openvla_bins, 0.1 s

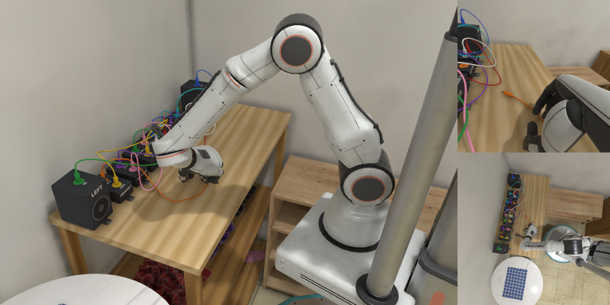R -109 77 1240, -24 56 80, 82 -32 47, 7, tips 24 47 155, 25 86 156, 9 62 105, -14 57 94, -30 56 84. Base. Camera 1620, 1 -84 -55

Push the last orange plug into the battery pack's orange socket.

131 119 141 127 133 130 12 128 128 128 128 128 128 128 128 128 128 128 128 128 128 128 128 128 128
